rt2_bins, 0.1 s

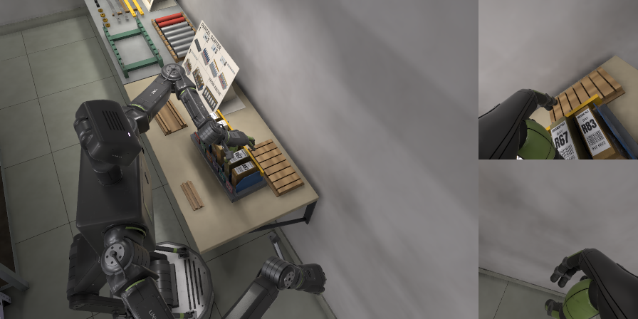R 522 -323 262, 2 1 -100, 100 1 2, 26, tips 15 26 125, 24 67 125, 6 67 125, -10 40 66, -22 39 59. L 441 228 187, 6 4 -100, -94 -33 -7, 96, tips 13 14 122, 21 -107 124, 4 -106 125, -9 -37 59, -20 -38 54. Base. Camera 249 -611 1326, 13 58 -81, 98 -20 1

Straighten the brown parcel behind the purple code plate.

0 128 128 128 128 128 128 187 128 128 128 128 128 128 128 128 128 128 128 128 128 128 128 125 137 132 128 128 128 0 130 126 129 130 130 128 129 128 128 127 126 134 127 128 130 128 128 128
